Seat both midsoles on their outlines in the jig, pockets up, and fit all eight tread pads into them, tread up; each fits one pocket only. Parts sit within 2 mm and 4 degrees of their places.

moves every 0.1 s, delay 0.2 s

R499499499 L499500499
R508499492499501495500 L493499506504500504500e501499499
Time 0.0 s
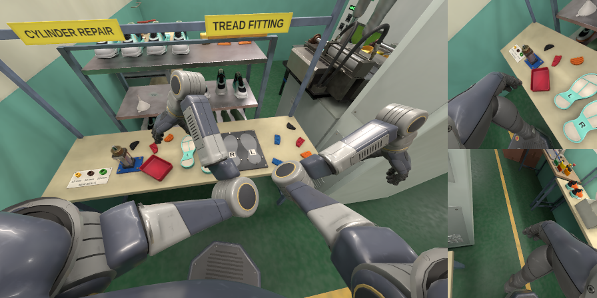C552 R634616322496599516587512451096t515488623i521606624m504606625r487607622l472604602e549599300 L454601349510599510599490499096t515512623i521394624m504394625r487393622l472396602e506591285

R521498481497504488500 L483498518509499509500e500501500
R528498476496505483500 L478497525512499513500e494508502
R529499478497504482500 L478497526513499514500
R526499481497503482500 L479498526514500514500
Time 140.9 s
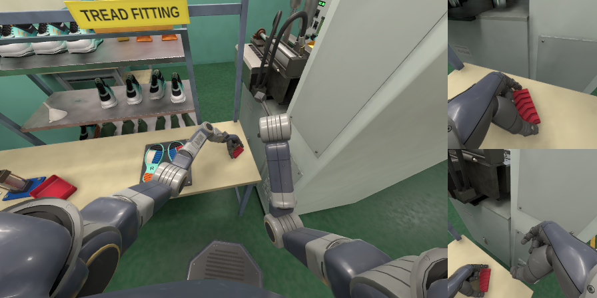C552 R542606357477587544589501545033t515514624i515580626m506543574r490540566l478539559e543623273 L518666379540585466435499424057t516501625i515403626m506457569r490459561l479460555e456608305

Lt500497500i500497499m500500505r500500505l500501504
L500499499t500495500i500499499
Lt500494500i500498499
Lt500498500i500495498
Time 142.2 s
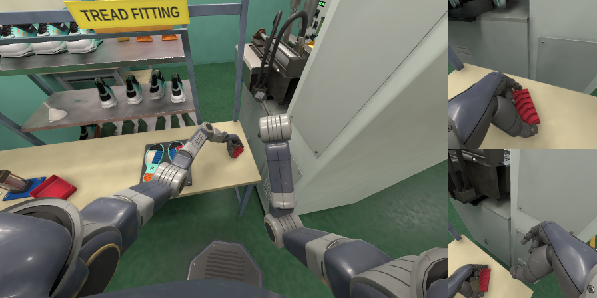C552 R542606357477587545589501545033t515514624i515580626m506543574r490540566l478539559e543623274 L518666379540585466435500424054t516499624i516404627m506457572r490460564l479460557e456608306

L478476496500497500500
L459478493501493500500i500497499
L449482492501492499500t499499500
L447485492501493499500t499496500i499495498m500500503r500500503l500501502
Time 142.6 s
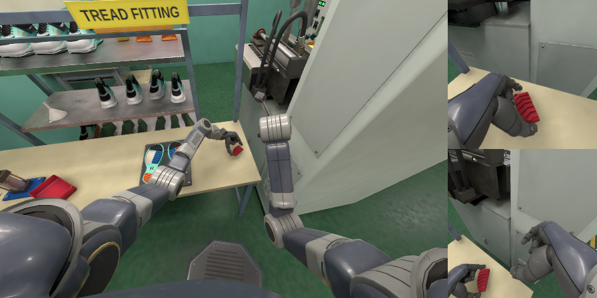C552 R542606356477587544589501545033t515514624i515580626m506543574r490540566l478539559e543623273 L514659378541585467437500423051t516497624i516406627m506457572r490460564l479460557e452612302

L447487493500492499500t500494500i500496498
L447489493500492499500t500494500r500500502
L447491493501493500500t500495500
L446492492501493500500t500495500
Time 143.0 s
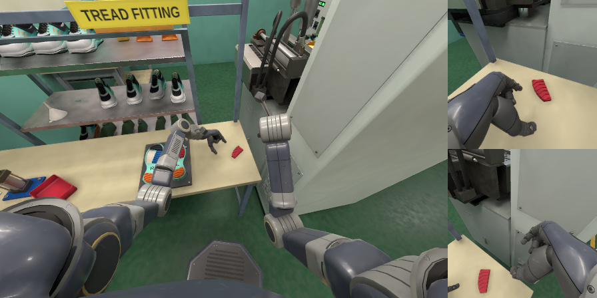C552 R542606357477587544589501545033t515514624i515580626m506543574r490540566l478539559e544623274 L491652376546585474447502415048t515494624i515406627m506457574r490460566l479461559e442620292

L449492493500493500500t500495500
L470495496500496500500i499491498
L492498498t500497500
Lt500497500i500493498
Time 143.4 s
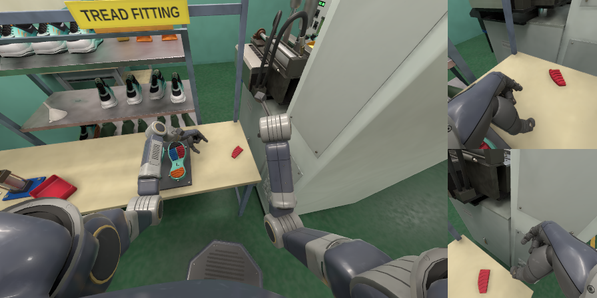C552 R542606357477587545589501545033t515514624i515580626m506543574r490540566l478539559e544623274 L468649373549585480457503410041t515488624i516407627m506457575r490460566l479461559e437623285

L501499499500500500500
Lt500498500
Lt500520500i500502499
Lt500522500i500500499
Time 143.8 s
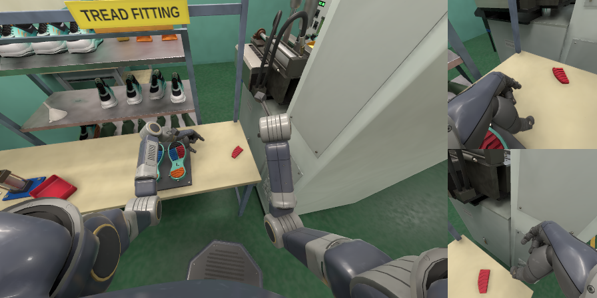C552 R542606357477587544589501545033t515514624i515580626m506543574r490540566l478539559e544623274 L465648373549585481458504409040t515484624i515401626m506457575r490460566l479461559e436623285

hold
hold
hold
hold
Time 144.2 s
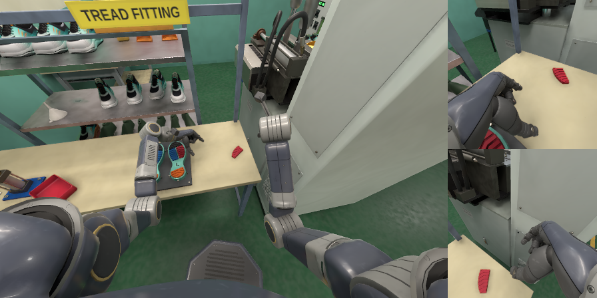C552 R542606357477587545589501545033t515514624i515580626m506543574r490540566l478539559e544623274 L465648373549585481458504409059t515505624i515405627m506457575r490460566l479461559e436623285

hold
hold
L502499499
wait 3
L523495501500503500500
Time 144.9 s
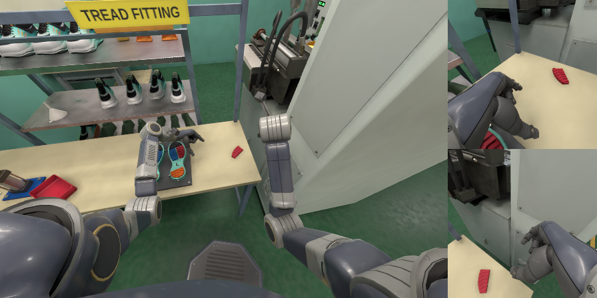C552 R542606357477587545589501545033t515514624i515580626m506543574r490540566l478539559e544623274 L466648373549585481458504409060t515505624i515405627m506457575r490460566l479461559e436623285

L545492504499506501500
L554497506499508501500
L555504507500508500500
L555508506500507500500
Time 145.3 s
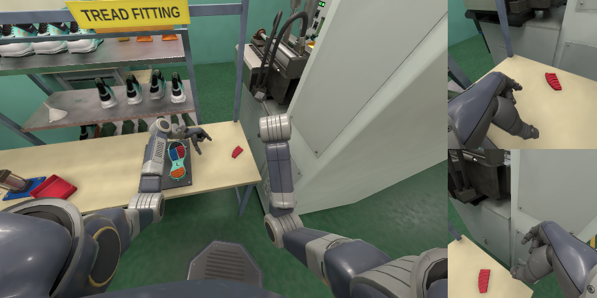C552 R542606357477587545589501545033t515514624i515580626m506543574r490540566l478539559e544623274 L478646374547585477453502412060t515505624i515405627m506457575r490460566l479461559e438622288

L553511505499507501500
L552514505499507501500
L550516505500507500500
L541518504500507500500
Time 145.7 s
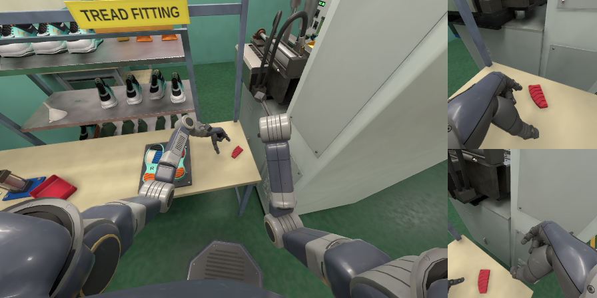C552 R542606357477587545589501545033t515514624i515580626m506543574r490540566l478539559e544623274 L505652377543585469441500419060t515505624i515405627m506457575r490460566l479461559e448616298

L529517502500507500500
L514510501
L504502500
hold
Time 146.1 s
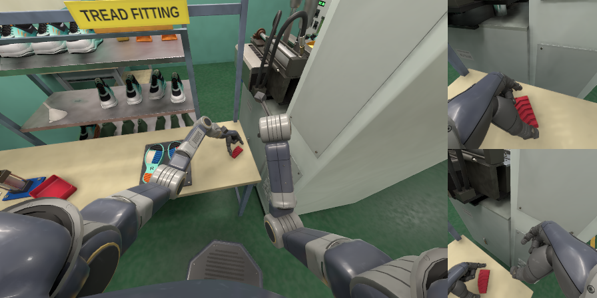C552 R542606356477587545589501545033t515514624i515580626m506543574r490540566l478539559e543623273 L518659379540585465434500425060t515505624i515405627m506457575r490460566l479461559e455609305

L499499498
hold
hold
L499499499
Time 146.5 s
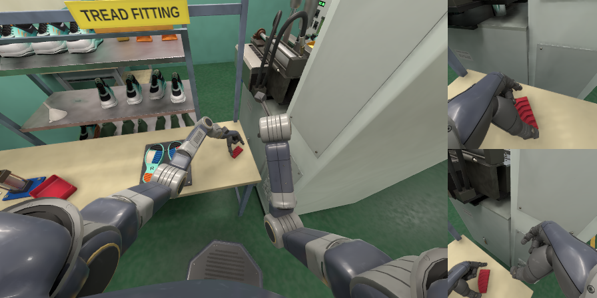C552 R542606357477587545589501545033t515514624i515580626m506543574r490540566l478539559e543623274 L518659379540585465434500425060t515505624i515405627m506457575r490460566l479461559e455609305

L499499499
L499499499
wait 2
L498510498500501501500
L497520498
L498519498
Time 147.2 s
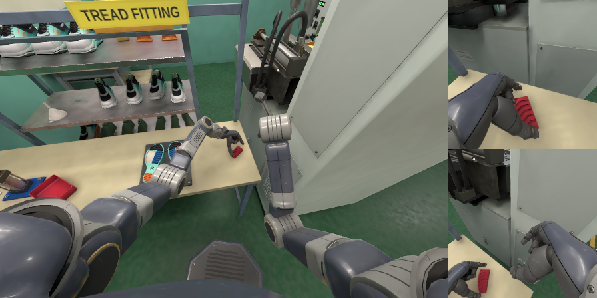C552 R542606357477587545589501545033t515514624i515580626m506543574r490540566l478539559e543623274 L518659379540585465434500425060t515505624i515405627m506457575r490460566l479461559e455608305

L499512498
L499506498
Li499495498
Lt500495501i500497499m500500499
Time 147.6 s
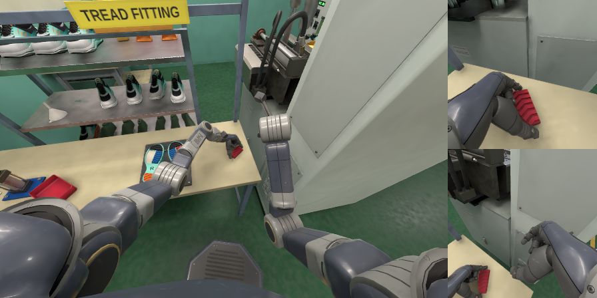C552 R542606356477587545589501545033t515514624i515580626m506543574r490540566l478539559e543623273 L517666379539585465434500425060t515505624i515405627m506457575r490460566l479461559e456607306

Lt500491501i500502500m500500497r500500497l500499498
L500501498t500490502l501500497
L500499498t499494501i499500500m500500497r500500497l501500497
L500498498t498500500i499494499m500500497r500500497l500500498
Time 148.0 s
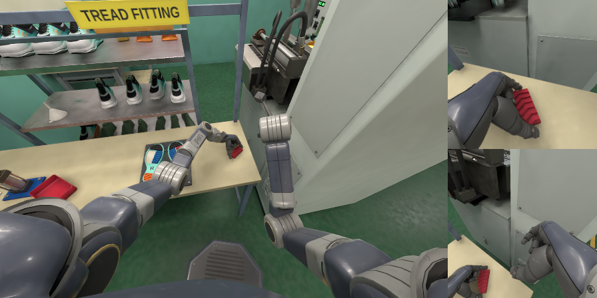C552 R542606357477587545589501545033t515514624i515580626m506543574r490540566l478539559e543623274 L517667379539585465434500425056t516502625i516406627m506457573r490460565l479461558e457607307

L500498498t499501499i499493498r500499498l500499499
Lm500499500r500499500
Lt500501500m500500502r500500502l500500501
Li500497499l500500502
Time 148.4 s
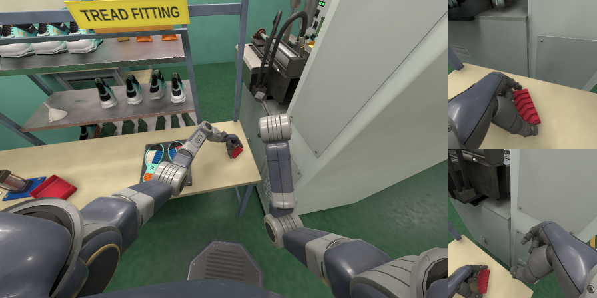C552 R542606357477587544589501545033t515514624i515580626m506543574r490540566l478539559e543623274 L517666379539585465434499425056t515501625i515404626m506457569r490460562l479460556e456607306

Lt500495500i500500499m500500504r500501504l500501504
Lt500496500i500500499
Li500498499
Lt500501500i500494499r499500500
L500498498m500500499r499499499l500500499
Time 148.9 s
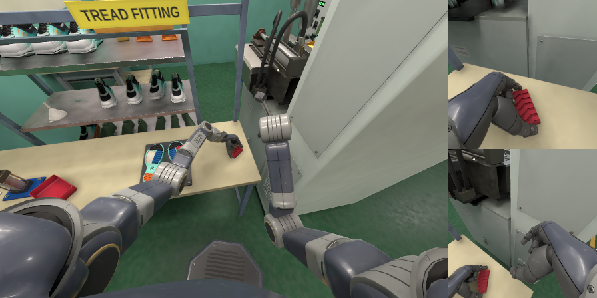C552 R542606357477587545589501545033t515514624i515580626m506543574r490540566l478539559e543623274 L517666379539585465434499425055t515500625i515405627m506456574r491460566l479461560e456608306

Li500496499
Lt500499500r500500499
Lm500500499l500500499
Lr500500499
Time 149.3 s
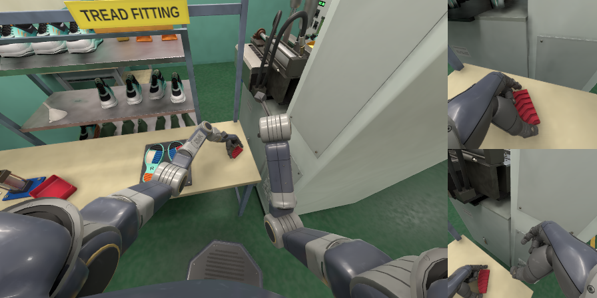C552 R542606357477587545589501545033t515514624i515580626m506543574r490540566l478539559e543623274 L517666378539585465434499425057t515500625i515402626m506456573r490460565l478461559e456608306

hold
Lt500496500i500501499m500500502r500500501l501500501
Li500501499r500500502
Lt500496500i500500499
Lt499499500i500496499m500500499r500499500
Lr500500499l500500499
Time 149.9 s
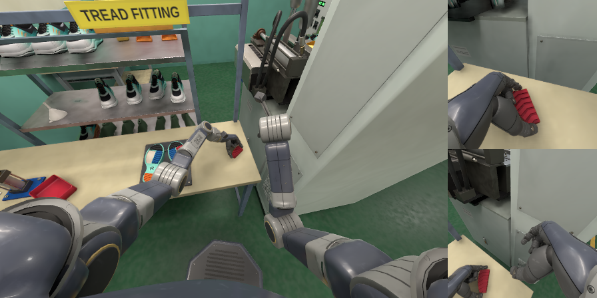C552 R542606357477587545589501545033t515514624i515580626m506543574r490540566l478539559e543623274 L517666379539585465434500425053t516498624i515404627m506456574r490460566l479461559e456608306

Lm500500498r500500498
Lt500498500m500500498l500500498
Li500499500
L500497498r500500499
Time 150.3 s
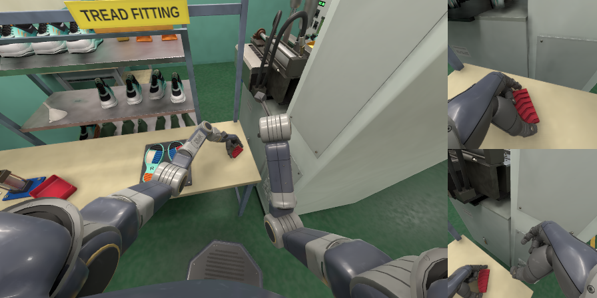C552 R542606357477587545589501545033t515514624i515580626m506543574r490540566l478539559e543623274 L517666378539585465434499425054t515498624i515402626m506456573r490460565l479461559e456608306

L500488498
L496479498i500501500
L478477496501497500500t500499500
L460478494501494499500t500495500i500502499m500500503r500500503l500500502
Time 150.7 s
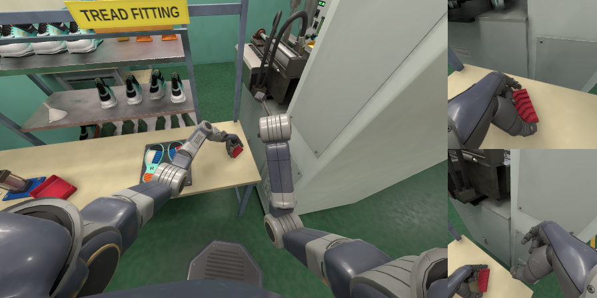C552 R542606356477587544589501545033t515514624i515580626m506543574r490540566l478539559e543623273 L517663378539585465434500425053t515496624i515401626m506456572r490460564l479461557e455609305

L450482492500492499500i500503499
L447485492500492499500t500495500i500503500r500500502e475515480
L447488493501492499500t500496500i500505500
L463492495501494499500t500496500i500506500
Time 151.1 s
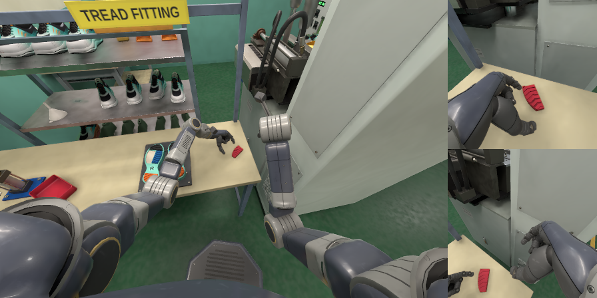C552 R542606357477587545589501545033t515514624i515580626m506543574r490540566l478539559e544623274 L499654376543585470441501419047t515492624i515405625m506456574r490460566l478461559e444618295

L485497497t500496500
Lt500496500i500505500
Li500505500
L501499499t500498500i500505500
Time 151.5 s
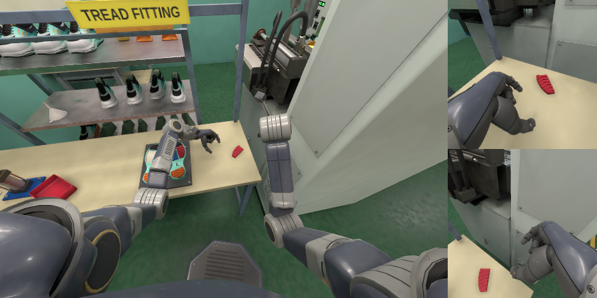C552 R542606357477587545589501545033t515514624i515580626m506543574r490540566l478539559e544623274 L487651375546585474447503415039t515488624i515411625m506456574r490460566l478461559e441620291

Lt500503500i500501500
Lt500514500i500491500
Lt500519500i500486500
Lt500515500i500488500
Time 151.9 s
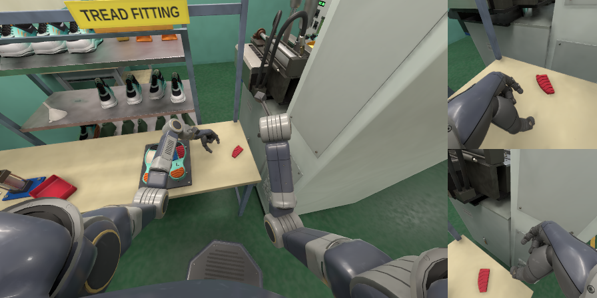C552 R542606357477587545589501545033t515514624i515580626m506543574r490540566l478539559e544623274 L487651375545585474447502415037t515488624i515415625m506456574r490460566l478461559e441620291

hold
hold
hold
hold
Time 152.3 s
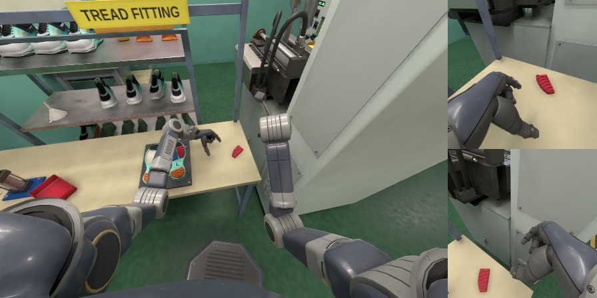C552 R542606357477587545589501545033t515514624i515580626m506543574r490540566l478539559e544623274 L487651375545585474447502415062t515505625i515401625m506456574r490460566l478461559e441620291

L517498501500502500500
L535497504500504500500
L542500505500505501500
L542506505499505501500
L541510505499505500500
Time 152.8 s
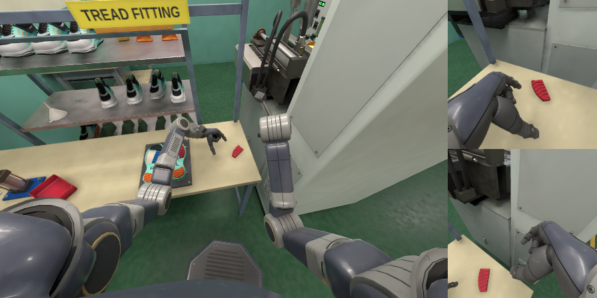C552 R542606357477587545589501545033t515514624i515580626m506543574r490540566l478539559e544623274 L498651377544585471443502418062t515505625i515401625m506456574r490460566l478461559e445617296

L538512505500504500500
L531513504500504501500
L523512502500504501500
L512507501500503500500
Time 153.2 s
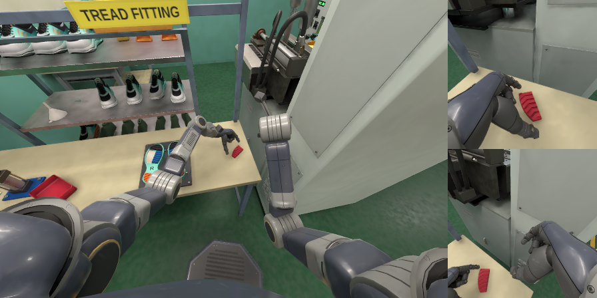C552 R542606357477587545589501545033t515514624i515580626m506543574r490540566l478539559e543623274 L513656379541585467437500422062t515505625i515401625m506456574r490460566l478461559e451613301

L503502499
hold
hold
L498510498
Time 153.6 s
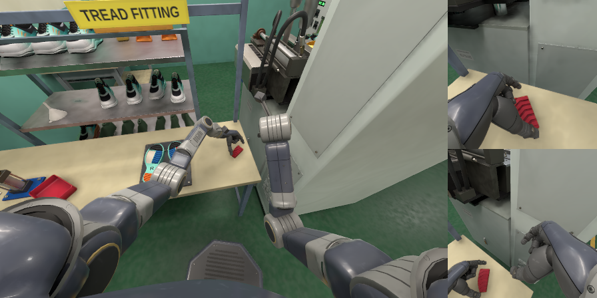C552 R542606356477587545589501545033t515514624i515580626m506543574r490540566l478539559e543623273 L518659379540585465435500424062t515505625i515401625m506456574r490460566l478461559e455608305

L498519498
L499518498
L499512499501500500500
L499506498
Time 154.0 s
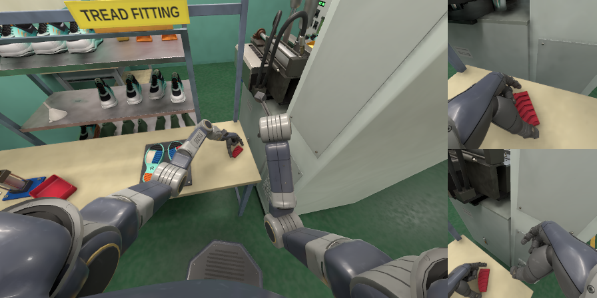C552 R542606357477587545589501545033t515514624i515580626m506543574r490540566l478539559e543623274 L517665379540585465435500424062t515505625i515401625m506456574r490460566l478461559e456608306

hold
L500501498
hold
hold
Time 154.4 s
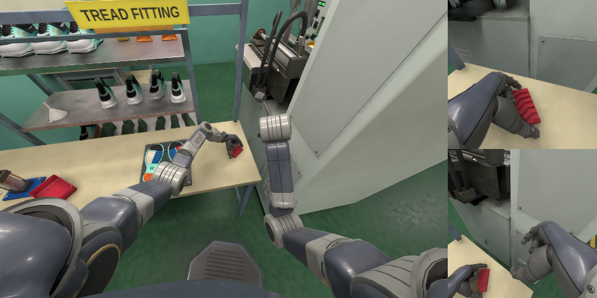C552 R542606357477586545589501545033t515514624i515580626m506543574r490540566l478539559e543623274 L517667379540585466435500424062t516506625i515401626m506456574r490460566l478461559e456607306

L500499498t499496500i500504500
L500497498t499495500i500505500
Lt499495500
Lt500496500i500504500
Lt500496500i500504500
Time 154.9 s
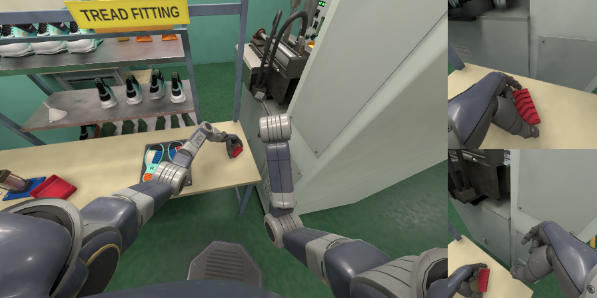C552 R542606357477587544589501545033t515514624i515580626m506543574r490540566l478539559e543623274 L517666379540585466435500424056t515502625i515405626m506456574r490460566l478461559e456608306

Lt500496500i500501500
Lt500499500m500500499r500500499
Ll501500499
L500497499m500500498
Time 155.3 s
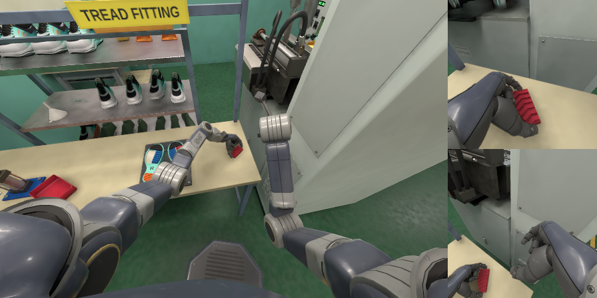C552 R542606357477587545589501545033t515514624i515580626m506543574r490540566l478539559e543623274 L517666379540585466435500424053t516500624i515407625m506456574r490460566l478461559e456608306

L500488499t499500500r500500499
L496479498t499499500i500503500
L478476495500497500500i500502500
L459478493500493499500t500498500
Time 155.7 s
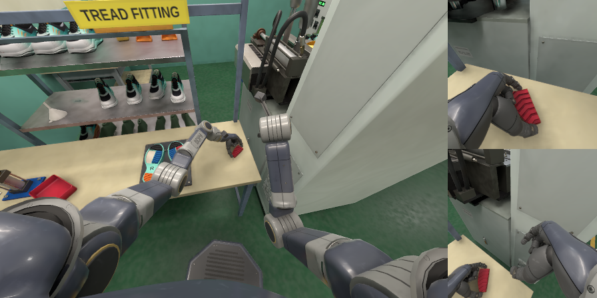C552 R542606356477587545589501545033t515514624i515580626m506543574r490540566l478539559e543623274 L517664379540585466435500424054t515500624i515407625m506456573r490460565l479461558e456608305

L449481492501492499500
L448485492501492499500
L448488492500492499500
L447489493500492499500e480509484
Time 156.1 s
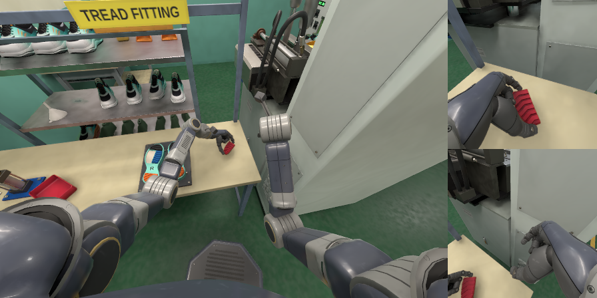C552 R542606357477587545589501545033t515514624i515580626m506543574r490540566l478539559e544623274 L499654377543585471443502418053t515499624i515408625m506456572r490460565l479461558e445618295

L447490493501493500500
L447491492501493500500
L447492492500492500500t501499500
L447493492500492500500
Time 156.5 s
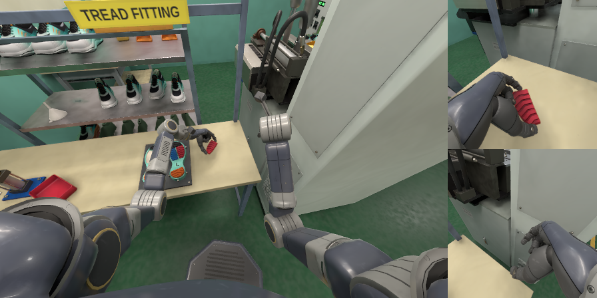C552 R542606357477587544589501545033t515514624i515580626m506543574r490540566l478539559e544623274 L479650375547585477452503412053t515499624i515408625m506456572r490460565l479461558e439621289

L447493492501493499500
L448494492501493499500
L448495493501492500500t500499500
L447496492501492500500
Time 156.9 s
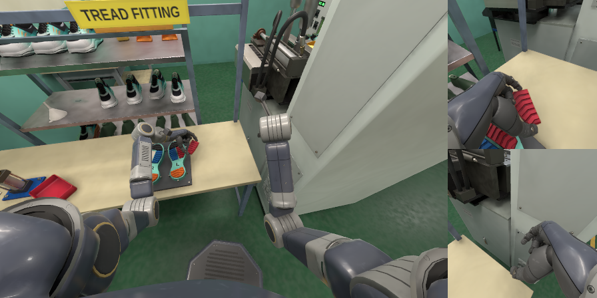C552 R542606357477587545589501545033t515514624i515580626m506543574r490540566l478539559e544623274 L455647372550585484463505407053t516499624i515408625m506456572r490460565l479461558e434623284

L447497492501492500500t500497500i500502500
L447498492500492500500
L447499492500493500500
L448502492501493500500t499499500i500502500
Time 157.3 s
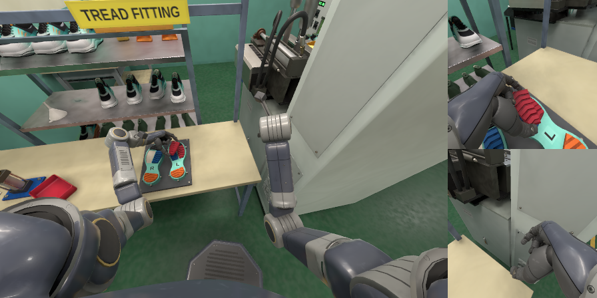C552 R542606357477587545589501545033t515514624i515580626m506543574r490540566l478539559e544623274 L429645369553585493476506403052t516499624i515408625m506456572r490460565l479461558e427622282

L449508493501492501500
L454513493501492501500
L472514495501492500500t500498501
L492514497501492500500
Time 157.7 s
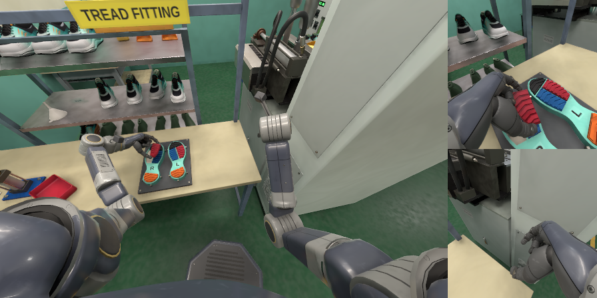C552 R542606357477587545589501545033t515514624i515580626m506543574r490540566l478539559e544623274 L408647367553585499486507401051t515498624i515408625m506456572r490460565l479461558e421620282

L501508498501495501500
Lt501498500
hold
hold
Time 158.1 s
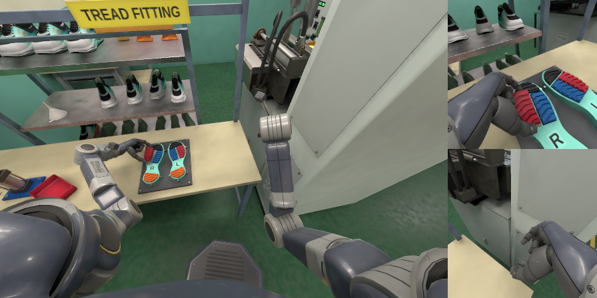C552 R543606357477587545589501545033t515514624i515580626m506543574r490540566l478539559e544623274 L401653366553585506497509400051t515498625i515409625m506456572r490460565l479461558e421621280

hold
hold
L502499499t500499500
L503499500
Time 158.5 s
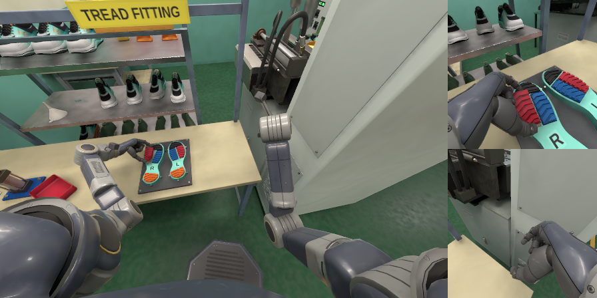C552 R543606357477587544589501545033t515514624i515580626m506543574r490540566l478539559e544623274 L401653366553585506497509400051t516498624i515409625m506456572r490460565l479461558e421621280

hold
L501499499
hold
hold
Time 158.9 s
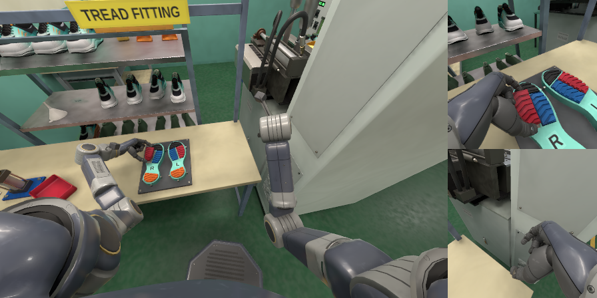C552 R543606357477587545589501545033t515514624i515580626m506543574r490540566l478539559e544623274 L401653366553585506497509400051t516499624i515409625m506456572r490460565l479461558e422621280

L500498498500500501500
L500497497
L500498497500501501500
L500500498
L500503499
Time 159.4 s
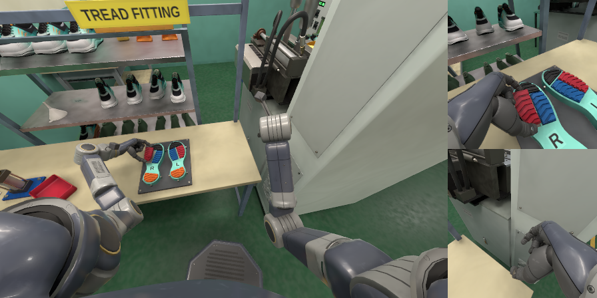C552 R543606357477587545589501545033t515514624i515580626m506543574r490540566l478539559e544623274 L401653366552585505496508400051t516499624i515409625m506456572r490460565l479461558e421621280

L501506499
L501507499
L501507499
Lt499498500
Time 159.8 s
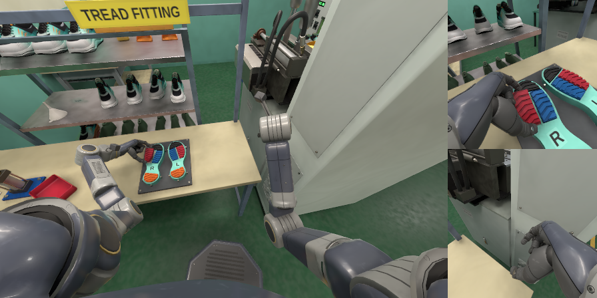C552 R543606357477587545589501545033t515514624i515580626m506543574r490540566l478539559e544623274 L401655366552585505496508400051t516499624i515409625m506456572r490460565l479461558e421621280

L501500499
hold
hold
Lt500499500i500501500
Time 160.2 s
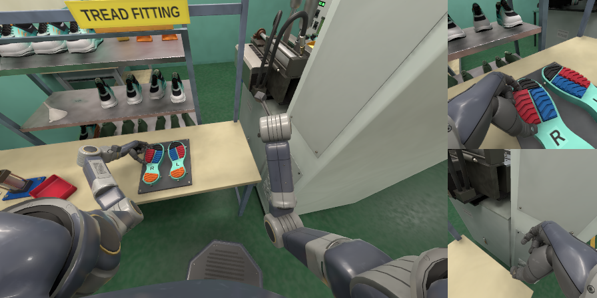C552 R543606357477587545589501545033t515514624i515580626m506543574r490540566l478539559e544623274 L401656366552585505496508400052t515499624i515408625m506456572r490460565l479461558e422621280

Lt501500500i500501500
Lt500502500i500498500
L501497499t500503500i500497500
L501488499t500504500i500496500
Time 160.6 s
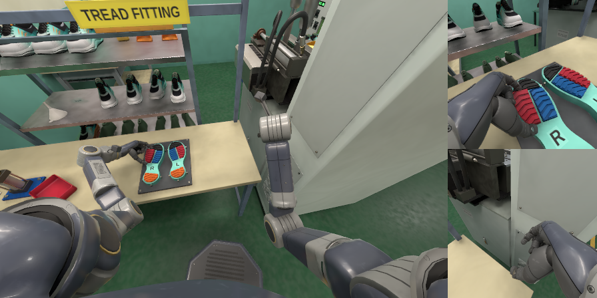C552 R543606357477587545589501545033t515514624i515580626m506543574r490540566l478539559e544623274 L401657366552585505496508400054t516500624i515407625m506456572r490460565l479461558e422621280

L501481499t500503500i500496500
L501486499m500500501r500500501l500500501
hold
Lm500500502
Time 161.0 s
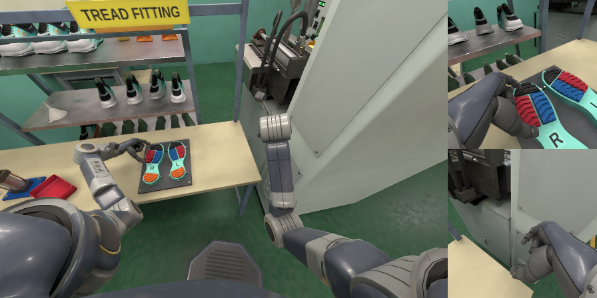C552 R543606357477587545589501545033t515514624i515580626m506543574r490540566l478539559e544623274 L401651366551586505496509400060t516504624i515402625m506456573r490460565l479461558e421621280

Li500501500
L498499501
L488498514499500500500
L480498526498500500500
L486499519
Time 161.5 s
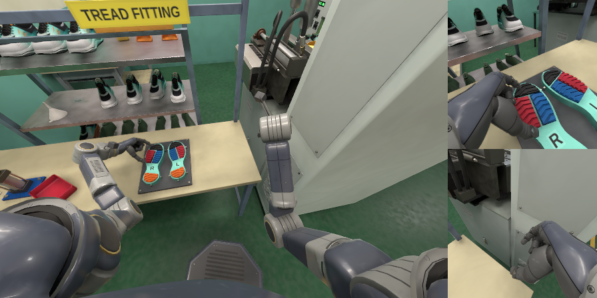C552 R543606357477587545589501545033t515514624i515580626m506543574r490540566l478539559e544623274 L400651367552585505496508400060t516504624i515403625m506456574r490460566l479461559e419618283

L496501506
L501503499
L502504499
L502507499
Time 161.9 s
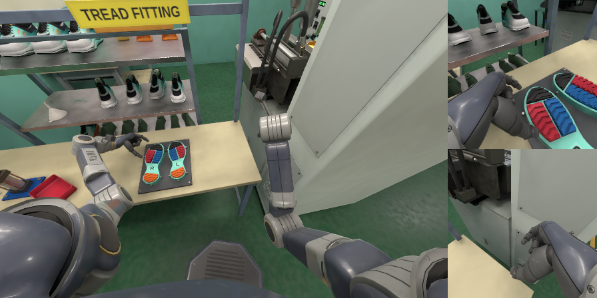C552 R543606357477587544589501545033t515514624i515580626m506543574r490540566l478539559e544623273 L395652373552585503495506400060t516504624i515403625m506456574r490460566l479461559e415613288

L502508500
L503505500
L504501501
L506499502
